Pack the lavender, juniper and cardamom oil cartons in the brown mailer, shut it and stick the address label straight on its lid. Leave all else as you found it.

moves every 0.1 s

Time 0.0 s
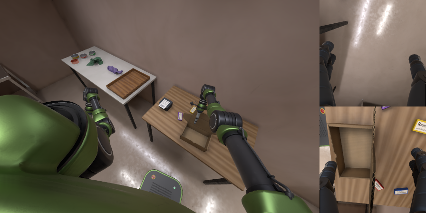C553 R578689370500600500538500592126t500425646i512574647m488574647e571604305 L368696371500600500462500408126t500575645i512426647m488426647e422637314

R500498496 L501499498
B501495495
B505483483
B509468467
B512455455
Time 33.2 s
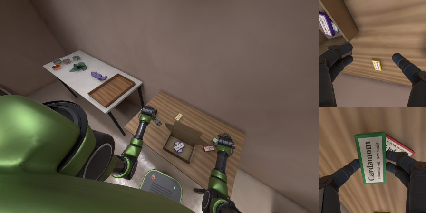C553 R623724325509599511427514433040t500471645i512528646m488528646e562657233 L495708366544590495449529581069t500544645i512457646m488457646e456658271

B453530468
B459525473
B466520478
B475514484
R502501501 B486509491
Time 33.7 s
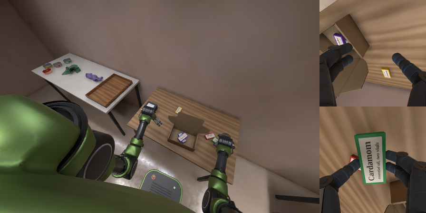C553 R624724325510599511427514433040t500471645i512528646m488528646e564657234 L496708366544590495449529581069t500544645i512457646m488457646e457658273

hold
hold
hold
hold
hold
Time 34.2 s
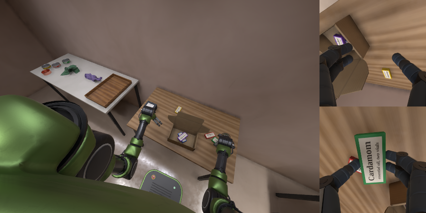C553 R623725324509599510427514433040t500471645i512528646m488528646e561657232 L495709365543590495449529581069t500544645i512457646m488457646e455658270

hold
hold
hold
hold
hold
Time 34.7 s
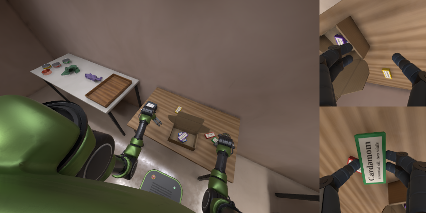C553 R623724325509599510427514433040t500471645i512528646m488528646e562657233 L495708366544590495449529581069t500544645i512457646m488457646e456658271

hold
hold
hold
R493498499499501500500
R485497499498503501500
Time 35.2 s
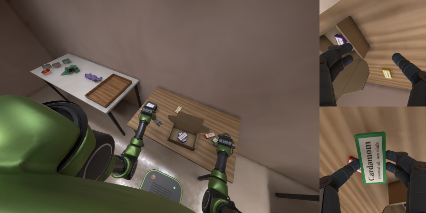C553 R623724324509599510427514434040t500471645i512528646m488528646e562657233 L495708366544590495449529581069t500544645i512457646m488457646e456658271

R472495499497505502500
R461494499496508503500
R449491502495509503500
R441490506494510503500
R436490511494510503500
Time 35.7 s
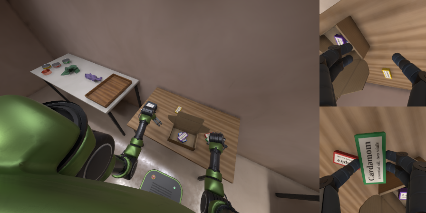C553 R606722325507600504420508441040t500471645i512528646m488528646e559657232 L495708366544590495449529581069t500544645i512457646m488457646e456658271

R434491515495510503500
R435492519496509503500
R435494521497508503500
R436498523497507502500
R436502525498507501500
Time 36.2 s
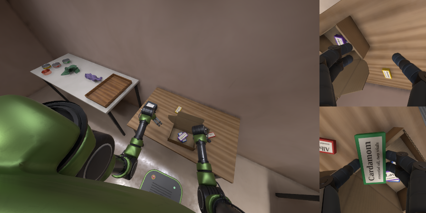C553 R580719333504600497413502451040t500471645i512528646m488528646e557656239 L495708366544590495449529581069t500544645i512457646m488457646e456658271

R438509525498507501500
R441515525499507501500
R450521522500506501500
R461526518500506501500
R476528511
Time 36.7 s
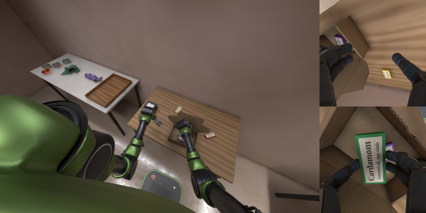C553 R557726342503600495409501460040t500471645i512528646m488528646e552652254 L495708365544590495449529581069t500544645i512457646m488457646e456658271

R488528505
R496525501
R499521499501501500500t500507499i500495500m500494499
R500513499t500502500i500498500m500498500
R501507498t500499500i500501500m500501500
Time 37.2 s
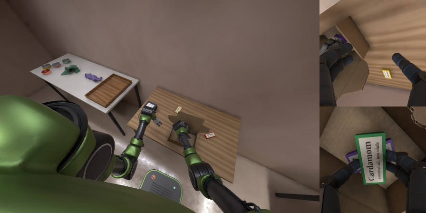C553 R554736344503600495408500462041t500471645i512529647m488529647e550650260 L495708365544590495449529581069t500544645i512457646m488457646e456658271

Rt500498500i500502500m500502500
Rt500497500i500503500m500503500
Rt500496500i500504500m500504500
R500499499t500496500i500504500m500504500
hold
Rt500498500i500502500m500502500
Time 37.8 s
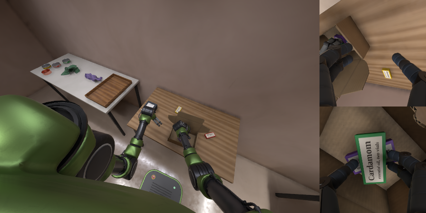C553 R554737344503600495407501462052t500465645i512534647m488534647e550650260 L495708365544590495449529581069t500544645i512457646m488457646e456658271

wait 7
R501500499
hold
hold
R501499499
hold
hold
R500493499 L505497501500500499500
R500486498500500501500t500496500i500504500m500504500 L510494504
R501476498501502502500t500491500i500509500m500509500 L519489508499501497500
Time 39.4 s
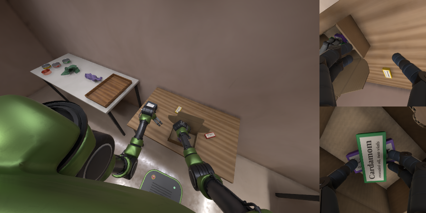C553 R554735344502600495408500462054t500464645i512535647m488535647e550650259 L496708366544590495449530581069t500544645i512457646m488457646e456658272

R505468497502504504500i500508500 L528485512499501496500
R515464493504508507500 L538480516498501494500
R528463489506512510500 L544478518498501493500
R541464484507514511500 L550477517498501493500
R550465482507514512500 L551481514497501493500
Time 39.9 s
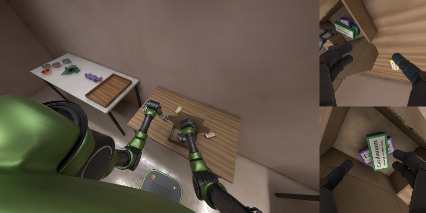C553 R562722341492600502404493473069t500456645i512542647m488543647e554654250 L511700373551586492453536581069t500544645i512457646m488457646e461656282

R555467480506513511500 L546491506497501493500
R557468481506511511500 L538503499497500494500
R558469483506509510500 L528515493498500496500
R558469487507508511500 L521521492
R557468493508506511500 L514521493
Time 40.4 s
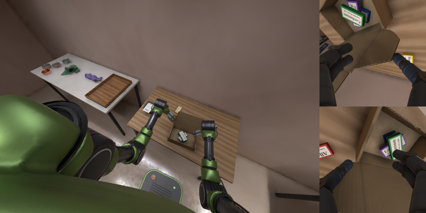C553 R584708335477596513403479487070t500456645i512542647m488543647e560656241 L526702373557582489456542579069t500544645i512457646m488457646e465654287

R553468501509503512500 L510518495500500499500
R540472513512500513500 L506512497
R524478522513496514500
R506489524514494514500
R494499521513494513500
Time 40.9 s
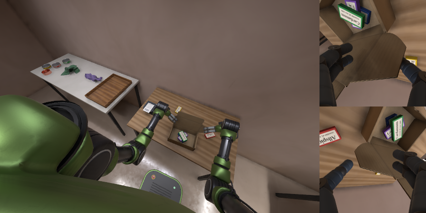C553 R598698341459587527409463482070t500456645i512542647m488543647e567654245 L529707372557581488456542579069t500544645i512457646m488457646e465654287

R486512514509495509500
R484521509
R485523506
R488520504501501500500
R492512503499504501500 L500499499498496501500
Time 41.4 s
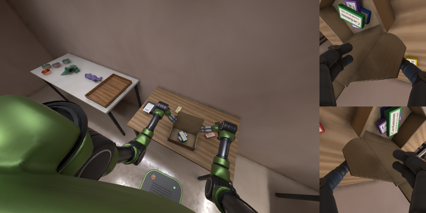C553 R593705346451581532413457475070t500456645i512542647m488543647e567654245 L529707372557581489456542579069t500544645i512457646m488457646e465654287

R495505502496508503500 L501498500495492501500
R497500502493513505500 L502497500491487502500
R498498502490517507500 L503497501488484502500
R499497502488519507500 L503497501486481503500
R499496502488520508500 L502496500486480503500
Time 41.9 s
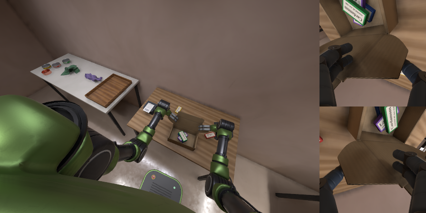C553 R592706347451581533414450495070t500456645i512542647m488543647e568653249 L530706373557581489442550565069t500544645i512457646m488457646e468653291

R499496501488520508500 L501496500486480503500
R498496499488520508500 L500496498486480503500
R497495497488520508500 L500495496486480503500
R495495495488520508500 L500495493485480503500
R493495494488520508500 L501495491485480503500
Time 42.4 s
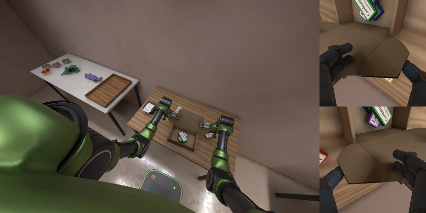C553 R591705346451581533423442528070t500455645i512542647m488543647e569651253 L530705372557581489426557535070t500544645i512457646m488457647e470651295

R491496494488520508500t500501501 L502496489485480503500
R488497494487521509500 L504497487486480503500
R484497495487520509500 L507497485486480503500
R478498496488519508500t500502500i500499500m500499500 L512498483486481503500
R474499498490517507500t500506500i500495500m500496500 L517499481487482503500t500497500
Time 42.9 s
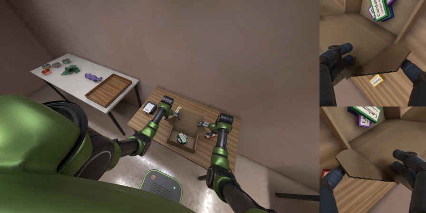C553 R586704345451581533442442557071t500454646i512542647m488542647e570650256 L532704367557581489418558501072t500546645i512457646m488458646e472650297

R473500501493513505500t500512498i500491499m500492499 L519500482491487502500
R477501502t500514498i500490499m500490499 L517500484t500501500i500495500m500493500
R489501499499501501500t500508499i500497500m500496500 L507501490499499500500t500504500i500494500m500491500
R502501494502497499500t500496501i500508501m500507501 L495501497502503499500t500505501m500490500
R512500491505491497500t500488501i500515501m500514501 L485502503506509498500t500504501m500491500
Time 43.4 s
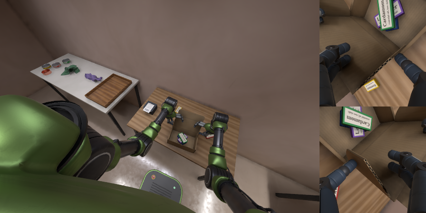C553 R579704344452581533450444566056t500462645i512536646m488536646e568651256 L537704362557582489418556489080t500549645i512452647m488452647e474650296

R517501490508487495500t500486501m500513500 L481502506509513497500
R516501492509485495500t500489500 L483501506510514498500t500501500
R512501494508487495500t500492500 L487500505509513498500t500496500i500504500m500504500
R508494495506491496500m500502500 L490494502507508498500t500494499i500505500m500507500
R504486494505496497500t500501500 L492486499506504498500t500493499m500508500
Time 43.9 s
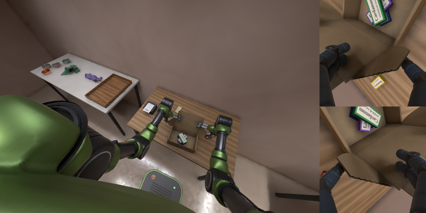C553 R585704342451581533437441550085t500446646i512548647m488548647e568652252 L531704364557581489419558510080t500549646i512454646m488449647e470652294

R502474491505499497500t500503500 L491473495506501498500t500492499i500504500m500508500
R503465487506499497500 L489463493506500497500t500494500m500507500
R509462484505497497500t500502500 L485457496504500493500t500494500i500503500
R517466482503493498500 L482455501502501488500t500508500i500494500m500495500
R525475487501488500500 L481454514499500483500t500509500
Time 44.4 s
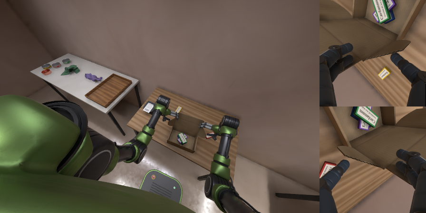C553 R588692337453580537432440543082t500449646i512548647m488549647e567654247 L526690364563577494424563515067t500541645i512457647m488457647e466654289

R530485494498485502500 L485454527498498480500t500495500i500505500m500505500
R527492503497484504500 L500455536498495482500t500495500i500505500m500505500
R521496508497486504500 L518456538498492485500i500505500m500505500
R512497507498490503500 L537460531499488489500t500495500i500505500m500505500
L548463521499484493500t500495500i500505500m500505500
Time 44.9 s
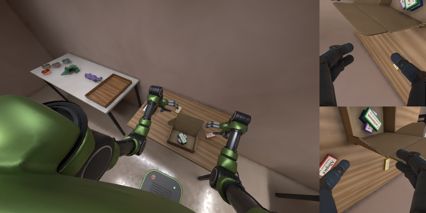C553 R598688337443579524428438531082t500449646i512548647m488549647e575650255 L529672376580561498440579508065t500541645i512459647m488459647e466650298

L556469507499480497500t500495500i500505500m500505500
L559475495498478499500t500495500i500505500m500505500
R499499498 L560483484498476500500t500495500i500505500m500505500
L559490476498476501500t500495500i500505500m500505500
L554496472497477502500t500495500i500505500m500505500
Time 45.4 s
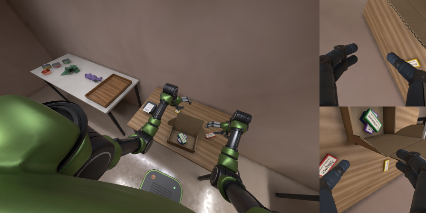C553 R598688337443579523427438530082t500449646i512548647m488549647e575649256 L553663376578559521442580488050t500533645i512466647m488466647e476648299

L547500471497479502500t500495500i500505500m500505500
L536501475498483501500t500495500i500505500m500505500
L526501481499488501500t500495500i500505500m500505500
L514500488499493500500t500495500i500505500m500505500
Lt500495500i500505500m500505500
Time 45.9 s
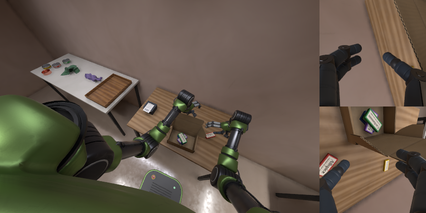C553 R598688337443579523427438530082t500449646i512548647m488549647e575649256 L567663367570562536445579472036t500526645i512473647m488473647e482648294

Lt500495500i500505500m500505500
Lt500495500i500505500m500505500
Lt500495500i500505500m500505500
Lt500495500i500505500m500505500
Lt500495500i500505500m500505500
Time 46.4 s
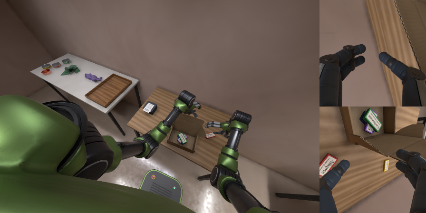C553 R598688337443579523427438530082t500449646i512548647m488549647e575649256 L568663367570562536445579471022t500519645i512480647m488480647e483648294

Lt500495500i500505500m500505500
R498499499 L498499499t500495500i500505500m500505500
Lt500495500i500505500m500505500
Lt500495500i500505500m500506500
Lt500495500i500505500m500506500
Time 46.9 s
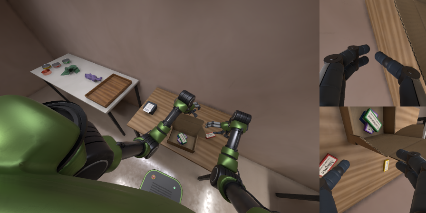C553 R598688337443579523427438530082t500449646i512548647m488549647e575649256 L568663367570562536445579471007t500512645i512487647m488487647e483648294

Lt500495500i500505500m500506500
Lt500495500i500505500m500506500
Li500506500m500506500
L498500498t500497499i500503499m500503499
L497503495t500487493i500511495m500511495
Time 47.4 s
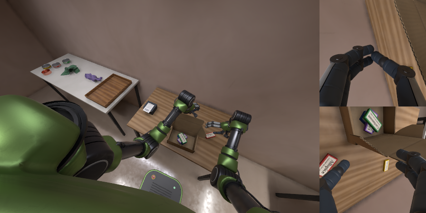C553 R598688337443579523427438530082t500449646i512548647m488549647e575649256 L568663367570562536445579472000t500506645i512494647m488495647e483648294

L496506492t500478487i500517491m500517491
L495509488t500474483i500521489m500522488
L494510486t500481489i500515492m500516492
L495510487t500490494i500509496m500510495
L495510488t500497498i500503498m500503498
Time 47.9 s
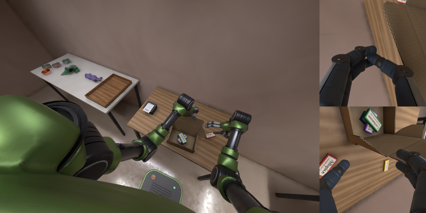C553 R598688337443579523427438530082t500449646i512548647m488549647e575649256 L566667363570562536445579471000t500499642i512498645m488498645e480650290

L495511488t500503501i500498500m500498500
L494512485t500503502i500498501m500498501
L491511481t500503501i500498501
L489509476
L487509473
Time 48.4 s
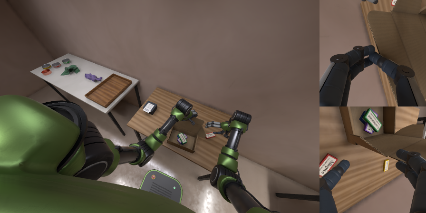C553 R598688337443579523427438530082t500449646i512548647m488549647e575649256 L564671356570562536445579472000t500502643i512495646m488496646e475653285

L487512472m500499500
L487518471500500500500t500498499i500503498m500503498
R499500500 L488525473t500489492i500513493m500513492
L490532476t500482485i500523486m500523486
L492539480t500485489i500523488m500522488
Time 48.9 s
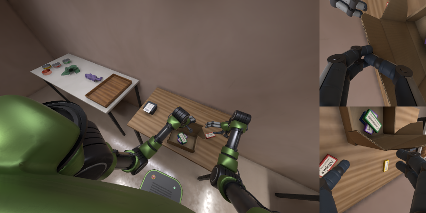C553 R598688338443579523427438530082t500449646i512548647m488549647e576649257 L560676346571560537447580472000t500494638i512491646m488496645e468656277

L494545485t500489493i500522490m500517491
L496541491t500493496i500516493m500513494
L496538495t500495499i500512496m500510496
L497534498t500498500i500508497m500507497
L498529500t500501502i500505498m500505498
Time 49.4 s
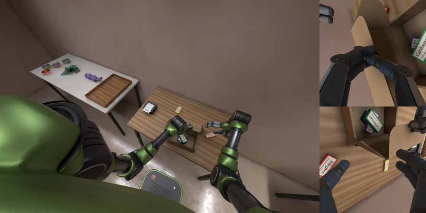C553 R598688338443579523427438530082t500449646i512548647m488549647e575649256 L558692341570561536446579472000t500495639i512496645m488497645e462657271

L500518501t500504503i500502499m500502499
L500503501t500507504i500500501m500500501
L500486501t500511505i500496501m500496502
L500470501t500529507i500480503m500479504
L501458502t500544506i500464502m500463503
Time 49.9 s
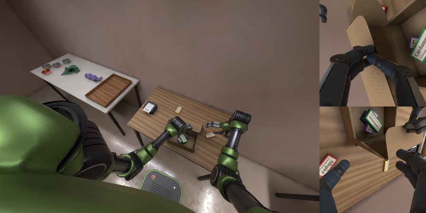C553 R598688338443579523427438530082t500449646i512548647m488549647e575649256 L558692342570561536445579472000t500503643i512491647m488493647e462657272

L502451504t500545503i500461500m500459500
L502450507501501500500t500538498i500470498m500469498
L502454509502503501500t500530496
L500460510505507503500t500522496
L496468511508512505500i500498499
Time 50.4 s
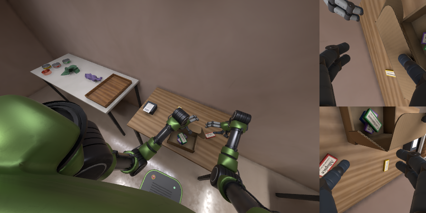C553 R598688338443579523427438530082t500449646i512548647m488549647e575649256 L559673345570562536444579475090t500558644i512451647m488451647e468656277

L490477512511517507500t500501499m500500499
L485485515512519508500t500491502
L480492517511520509500t500488503
L476498519509520510500
L474504520507520512500t500495501
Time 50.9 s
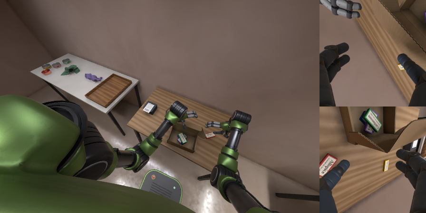C553 R598688338443579523427438530082t500449646i512548647m488549647e575649256 L553667351571565526432573503084t500552645i512451647m488451646e470655280

L472509520506520513500
L471513520504520514500
L469516520502520514500
R496499499 L468520520499520513500
R490498499 L467524520495520512500
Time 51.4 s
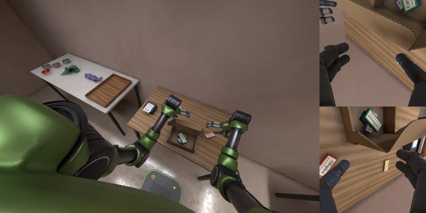C553 R598688338443579523427438530082t500449646i512548647m488549647e575649256 L541673359563577510424559527082t500551645i512451647m488451646e470654286

R484498500 L466528518490520509500
R480499501499501500500 L466530515486518505500
R478499501 L469528511485515502500
R478499500 L475524506487511499500
R483498500 L482517502490507499500
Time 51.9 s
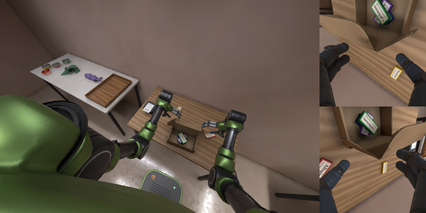C553 R591688338443579523427439531082t500449646i512548647m488549647e572651254 L528685364557580481428559535082t500551645i512451647m488451646e470651294

L490509500495504499500
R496499499
hold
hold
L500499499500500500500
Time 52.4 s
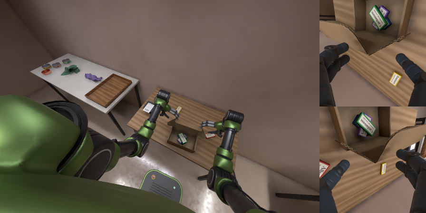C553 R588688338443579523428438531082t500449646i512548647m488549647e571651254 L526687365557579476429562535082t500551645i512451647m488451646e469651296

R499500498 L499500498
R498507495502498499500 L499508494500499500500
R497515492504496499500 L498516489500498500500
R497521492503497499500 L498521489
R498521495 L499521492499498500500
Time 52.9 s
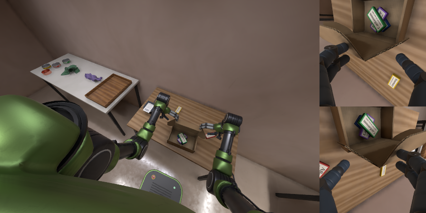C553 R588692336443579523426438527082t500449646i512549647m488549647e570652251 L526692362557579476429562534083t500551645i512451646m488451646e468652293

R497519497499501500500 L501519495498497501500
R496516499498503501500 L502516497498496501500t500498500i500501500m500501500
R495512500497505502500t500505500i500496500m500496500 L503512496497496501500t500499500i500502500
R493507500497506502500t500506500i500495500m500495500 L504507495496495500500t500499500i500501500
R491503500497506503500t500506500i500495500 L506503493495495500500t500494500i500505500m500504500
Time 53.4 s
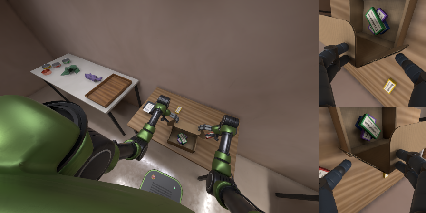C553 R586698336442578524429437533076t500454646i512547647m488547646e569652251 L527698361558578476427563527081t500550645i512451646m488452646e468652293

R489502500497506504500t500504500i500495500m500495500 L508501492495494499500m500505500
R487502500497506505500t500499500i500499500m500498500 L509501491494494499500t500493500i500505500m500506500
R486501501497506505500t500500499m500499500 L510501491494494498500
R485500502497507506500t500506499i500496500m500495500 L512500491494493498500
R484499502497508506500 L512499490494492498500m500504501
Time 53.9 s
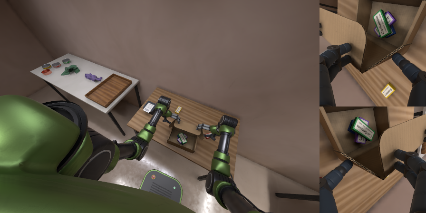C553 R581698337439574527437434541071t500457645i512544646m488545646e569652251 L531698358562574475427566515071t500544645i512456646m488455646e469652293

R484498502498507506500 L513499490494493497500
R485498502499506506500m500496501 L512498491495494496500
R488499501 L509499493t500494500i500505500m500506500
Rt500507500i500495500m500495500 Lt500493500
Li500505500
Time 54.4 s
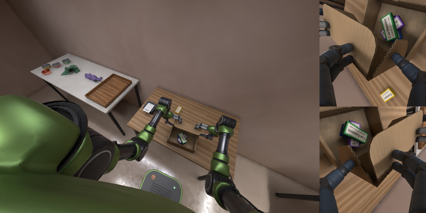C553 R577697338436571530445430546063t500460645i512540646m488541646e568653250 L534697355567571476429570507066t500542645i512459646m488459646e469653292

Rm500496500
R498500500
L501500499
Lm500503501
hold
R497501497502500499500t500502500i500499500 L500501496502500499500
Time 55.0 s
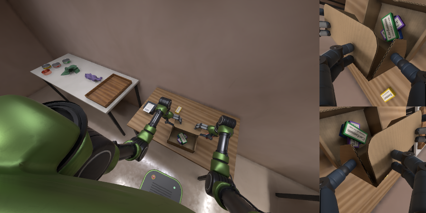C553 R577697338436570530445430546060t500462645i512539646m488540646e568653250 L534697356567570476429570507064t500541645i512460646m488459646e469653292

R496502493506500497500t500501500m500499501 L498502492506500498500
R493505486510499495500t500500501i500501500 L496505486510500496500
R491508481515499493500m500500501 L493508480515501495500m500503500
R489511477518499492500t500499500 L492511476518501493500
R488514475520499492500 L491514474521501492500t500498500
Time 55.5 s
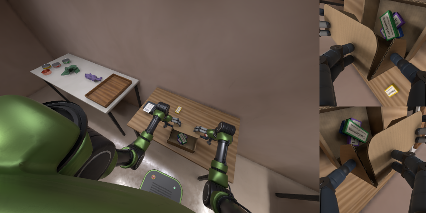C553 R575699333440569540440428535062t500461646i512539646m488541646e563656238 L533699351571569486433572517063t500540645i512460646m488459646e463656280

R488516476521499491500 L492516474521501492500t500499500i500499500m500502500
R489517477521500491500i500501500 L492518475522500492500
R490519478521500491500 L492519477522500492500t500500499m500501501
R490520479521500491500 L492520478522501492500t500499500m500502501
R491521480522499490500m500499500 L493521480522501492500t500497500i500502500m500504501
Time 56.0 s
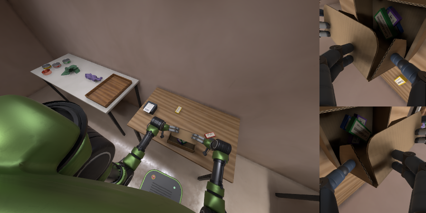C553 R571706325448561559431429513063t500460645i512540646m488541647e553658216 L529706343579561505442571540065t500541645i512460646m488458646e451658259

R491522482522499490500t500501500i500499500m500498500 L493522481522501492500t500496500
R493521484520500491500t500502500 L494521483520500492500
R494519487517500492500t500503500i500498500m500497500 L495519486517500493500m500504500
R496514490512500494500t500504500i500498500m500497500 L497514490512500495500
Lt500494500i500504500m500506500
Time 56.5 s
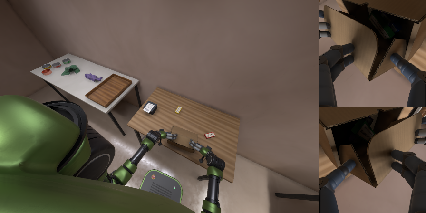C553 R569713319454550573423436495063t500460645i512540646m488541646e546655201 L527713337585550519449564558063t500540645i512461646m488459646e441655246

Rt500503500m500498500 L500504497504500499500
Rt500502500i500499500 Lt500496500i500502500m500504500
Rt500501500m500499500 Lt500498500
Lt500499500m500503500
Ri500500501 Lt500500499i500500501m500502500
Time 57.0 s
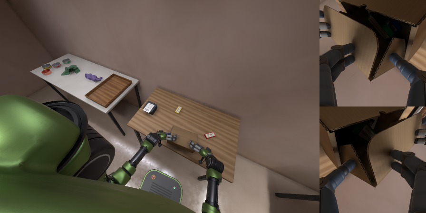C553 R569714319454549575422438493063t500460645i512539646m488540646e546654200 L527714336585548521450563560061t500539645i512462646m488460647e440655245

Lt500501500
R500500501t500501500
R500501501i500500499 Lm500501500
Li500500499
hold
